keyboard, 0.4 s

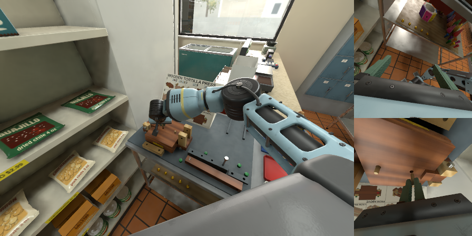R -85 484 498, -1 87 49, -100 0 -3, 8. L -240 643 -11, 42 67 61, 90 -20 -39, 110. Base. Head -17 41. Camera 1421, 0 66 75, 100 0 0

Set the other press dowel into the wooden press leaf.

R> f1 s1 x8
